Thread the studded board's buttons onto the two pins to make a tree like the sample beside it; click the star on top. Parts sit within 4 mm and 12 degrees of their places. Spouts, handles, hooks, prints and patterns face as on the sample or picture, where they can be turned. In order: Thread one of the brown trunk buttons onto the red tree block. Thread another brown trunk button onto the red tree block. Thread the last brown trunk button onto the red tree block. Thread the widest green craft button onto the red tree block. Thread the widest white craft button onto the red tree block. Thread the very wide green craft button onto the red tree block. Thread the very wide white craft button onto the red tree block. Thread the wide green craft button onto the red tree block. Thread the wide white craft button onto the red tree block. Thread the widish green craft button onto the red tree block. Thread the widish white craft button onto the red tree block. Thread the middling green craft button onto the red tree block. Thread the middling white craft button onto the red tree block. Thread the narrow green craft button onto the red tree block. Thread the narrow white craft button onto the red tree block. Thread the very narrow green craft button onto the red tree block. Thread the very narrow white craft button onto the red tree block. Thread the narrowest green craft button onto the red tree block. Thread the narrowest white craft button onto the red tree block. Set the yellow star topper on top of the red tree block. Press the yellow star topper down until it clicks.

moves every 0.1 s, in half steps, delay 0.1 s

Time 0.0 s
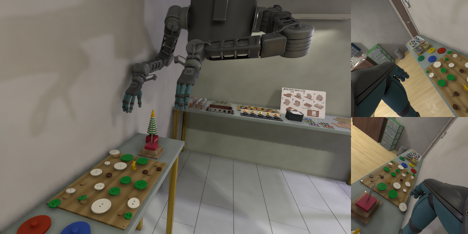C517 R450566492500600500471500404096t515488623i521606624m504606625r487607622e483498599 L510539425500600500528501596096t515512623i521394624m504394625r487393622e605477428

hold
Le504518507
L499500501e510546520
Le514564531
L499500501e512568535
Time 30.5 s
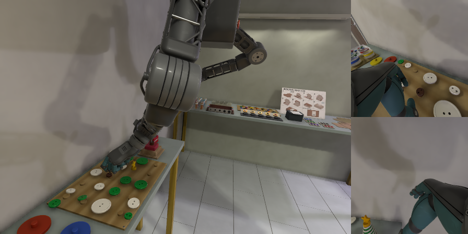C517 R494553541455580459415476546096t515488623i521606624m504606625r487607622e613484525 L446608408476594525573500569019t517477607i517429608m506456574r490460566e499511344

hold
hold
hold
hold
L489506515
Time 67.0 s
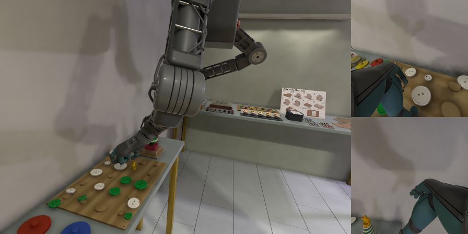C517 R494553541455580459415476546096t515488623i521606624m504606625r487607622e613484525 L451608424480594528583501555038t515489614i515417615m507457574r490460566e503516351

hold
hold
hold
L491504514
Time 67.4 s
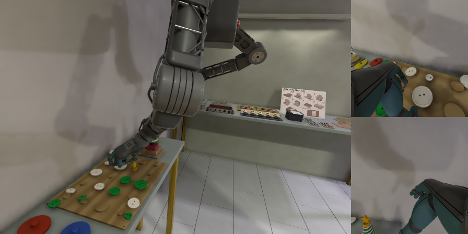C517 R494553541455580459415476546096t515488623i521606624m504606625r487607622e613484525 L450609424480594528583501555038t515489614i515417615m507457574r490460566e502516351

L483510529
L478522533
L484532525
L491530514
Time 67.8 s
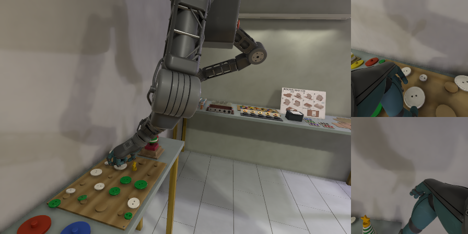C517 R494553541455580459415476546096t515488623i521606624m504606625r487607622e613484525 L447612428480594528583501555038t515489614i515417615m507457574r490460566e501519356

L497522505
L501512499
L500504500
hold
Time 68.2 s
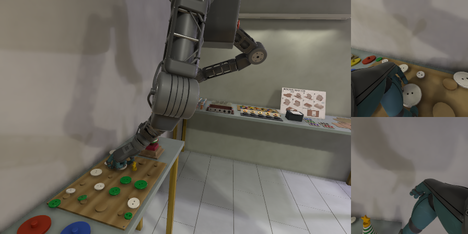C517 R494553541455580459415476546096t515488623i521606624m504606625r487607622e613484525 L446616429480594528583501555038t515489614i515417615m507457574r490460566e501521360

hold
L500504500t501497496i501505493
L500506500t501495493
Li501504494
Lt499500501i499500500
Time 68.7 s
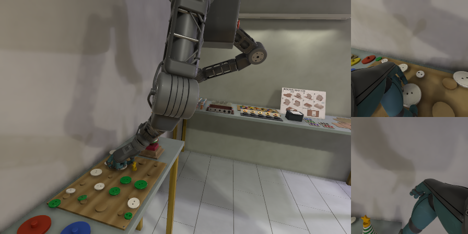C517 R494553541455580459415476546096t515488623i521606624m504606625r487607622e613484525 L446617430480594528583501555033t516487611i516421609m507457574r490460566e501521360

Lt499498503i500504501m500500499r500500499
Lt500496502m500500497r500500497
L500492500t501495499i501505499
L501484501t501495498i501505498m500500497r500500497
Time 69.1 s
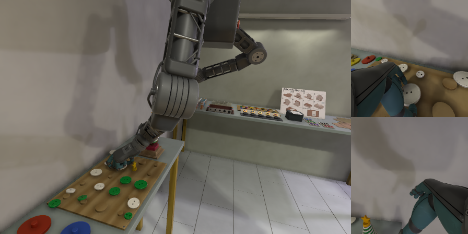C517 R494553541455580459415476546096t515488623i521606624m504606625r487607622e613484525 L446617430480594528583501555031t515486611i516422609m507457573r490460565e501521360

L499468501t500494498i501506497m500500497r500500497e492492483
L500458500i501507498m500500497
L499470499t500493499i501507498m500500497r500499498
L501488499t500492499i501508498r500499498
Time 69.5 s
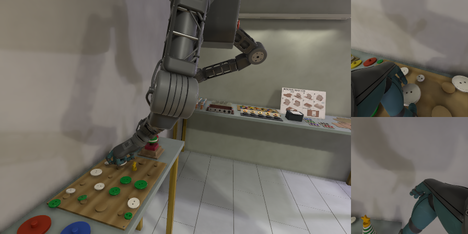C517 R494553541455580459415476546096t515488623i521606624m504606625r487607622e613484525 L446611430480594528583501555031t515485610i516422609m507457569r490460561e500519357

Li501509497m500499498r500499498
L500500500t500491499m500499498r500499498
L500498500
L501476504500502500500t501489499i502511497m500499498r500499498
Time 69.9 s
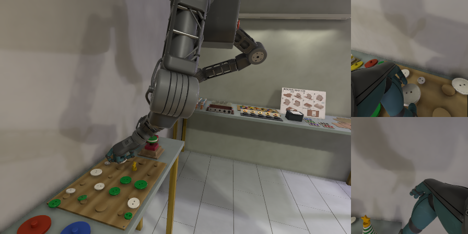C517 R494553541455580459415476546096t515488623i521606624m504606625r487607622e613484525 L446610430480594528583501555031t515485610i516422609m507456566r490458558e500519356

L505448509500506500500
L514422519499514501500
L525408531498524504500e491478465
L536408546498534507500
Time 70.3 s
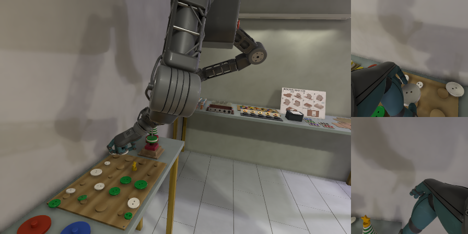C517 R494553541456580459415476546096t515488623i521606624m504606625r487607622e613484525 L448598433481594529587502550031t515485610i516422609m507455564r490457557e501517352

L541416555498538507500
L549428564500540506500
L550434568500540506500
L555444571498538507500e489506512
